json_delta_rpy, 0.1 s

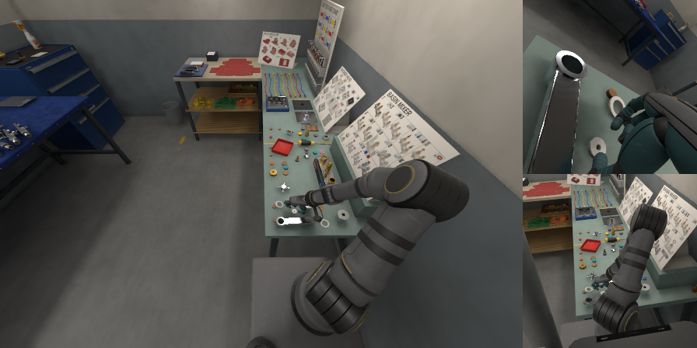R 394 10 816, 0 0 -100, 49 87 0, 20, tips 14 16 91, 14 62 91, 5 36 62. Base. Head 0 50. Camera 17 158 1516, 64 0 -77, 0 -100 0

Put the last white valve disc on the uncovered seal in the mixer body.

{"arm": {"position": {"x": 0.0, "y": -0.1, "z": -2.8}}}
